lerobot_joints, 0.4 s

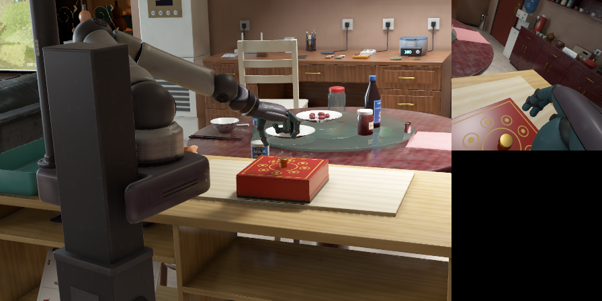R joints -65 69 -71 112 115 15 -26, 603 25 168, 36 1 -93, 69 -68 26, 63, tips 14 8 124, 24 86 125, 6 85 125, -10 41 63, -22 39 59. Torso joints 757. Base. Camera -996 -1000 639, 77 58 -26, 59 -80 -5
{"j1.pos": -64.5, "j2.pos": 69.2, "j3.pos": -70.7, "j4.pos": 112.2, "j5.pos": 114.6, "j6.pos": 15.0, "j7.pos": -25.8, "grip.pos": 65, "thumb_x.pos": 14.4, "thumb_y.pos": 7.7, "thumb_z.pos": 124.4, "index_x.pos": 23.9, "index_y.pos": 85.6, "index_z.pos": 125.2, "middle_x.pos": 5.8, "middle_y.pos": 85.0, "middle_z.pos": 125.3, "ring_x.pos": -9.9, "ring_y.pos": 40.7, "ring_z.pos": 63.5, "little_x.pos": -21.7, "little_y.pos": 38.6, "little_z.pos": 58.7, "t1.pos": 757.0, "forward.pos": 0.0, "left.pos": 0.0, "turn_left.pos": 0.0}

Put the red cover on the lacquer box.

{"j1.pos": -69.7, "j2.pos": 61.7, "j3.pos": -74.1, "j4.pos": 118.7, "j5.pos": 109.3, "j6.pos": 13.7, "j7.pos": -26.3, "grip.pos": 66, "thumb_x.pos": 14.5, "thumb_y.pos": 7.8, "thumb_z.pos": 124.4, "index_x.pos": 23.8, "index_y.pos": 86.3, "index_z.pos": 125.0, "middle_x.pos": 5.8, "middle_y.pos": 85.7, "middle_z.pos": 125.3, "ring_x.pos": -9.9, "ring_y.pos": 40.7, "ring_z.pos": 65.5, "little_x.pos": -21.4, "little_y.pos": 38.7, "little_z.pos": 58.9, "t1.pos": 756.9, "forward.pos": 0.0, "left.pos": 0.0, "turn_left.pos": 0.0}
